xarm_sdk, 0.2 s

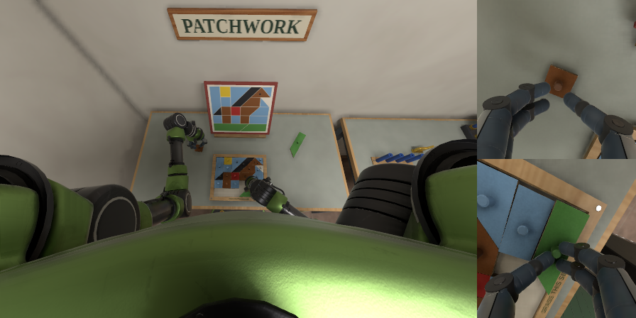R 222 -81 845, -10 -5 -99, -89 -44 11, 3, tips 0 -11 145, 12 11 147, -12 6 145. L 498 216 853, -1 12 -99, 9 -99 -12, 16, tips 0 17 146, 12 -16 147, -12 -15 146. Base. Head -2 69. Camera 88 -2 1674, 36 -1 -93, -4 -100 0
right.set_servo_cartesian([221.6, -80.6, 845.0, 173.7, -0.2, -63.8])
right.set_gripper_position(17)
right.move_thumb(0.0, -11.1, 144.7)
right.move_index(11.5, 11.3, 146.7)
right.move_middle(-11.5, 5.8, 145.5)
left.set_servo_cartesian([498.5, 216.5, 853.4, -172.9, 0.1, 5.3])
left.set_gripper_position(107)
left.move_thumb(0.0, 17.3, 145.7)
left.move_index(11.5, -16.1, 146.9)
left.move_middle(-11.5, -15.3, 146.4)
base.move(0.0, 0.0, 0.0)
head.move(-2.1, 68.7)

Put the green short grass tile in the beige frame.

right.set_servo_cartesian([221.5, -81.3, 838.9, 173.8, -0.3, -63.9])
right.set_gripper_position(0)
right.move_thumb(0.0, -8.1, 143.7)
right.move_index(11.5, 6.6, 144.8)
right.move_middle(-11.5, 5.5, 145.3)
left.move_thumb(0.0, 17.8, 145.5)
left.move_index(11.5, -16.0, 146.9)
left.move_middle(-11.5, -15.6, 146.5)
base.move(0.1, 0.0, 0.0)
